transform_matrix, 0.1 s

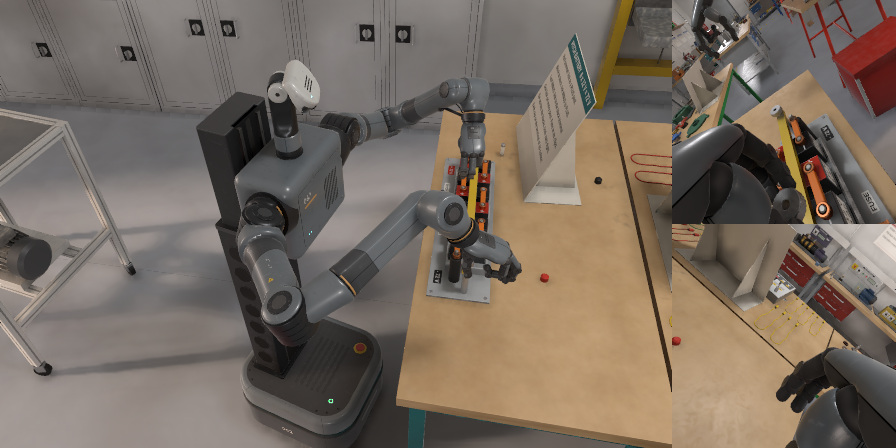R 592 -108 301, 0 1 -100, 94 35 0, 60, tips 17 9 123, 27 85 125, 6 85 125, -13 40 66. L 412 330 209, 1 -1 -100, -40 92 -2, 23, tips 17 -26 123, 25 -66 124, 6 -65 125, -13 -42 56. Base. Camera 731 -947 1229, -37 63 -68, 89 45 -7
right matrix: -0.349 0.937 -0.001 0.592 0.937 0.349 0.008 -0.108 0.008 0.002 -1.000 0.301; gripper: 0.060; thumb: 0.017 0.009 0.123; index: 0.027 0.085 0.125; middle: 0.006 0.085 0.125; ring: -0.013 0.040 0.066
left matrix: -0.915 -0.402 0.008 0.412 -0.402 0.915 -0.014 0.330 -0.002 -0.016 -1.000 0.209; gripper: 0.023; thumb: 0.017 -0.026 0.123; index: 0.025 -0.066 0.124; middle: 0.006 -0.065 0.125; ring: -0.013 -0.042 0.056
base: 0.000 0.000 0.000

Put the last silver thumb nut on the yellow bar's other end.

right matrix: -0.348 0.937 -0.001 0.592 0.937 0.348 0.007 -0.108 0.007 0.002 -1.000 0.301; index: 0.027 0.084 0.125; ring: -0.013 0.040 0.067
left matrix: -0.822 -0.570 -0.002 0.403 -0.570 0.822 -0.005 0.395 0.004 -0.003 -1.000 0.200; gripper: 0.008; thumb: 0.019 -0.044 0.118; index: 0.024 -0.058 0.122; middle: 0.006 -0.055 0.121; ring: -0.013 -0.042 0.057
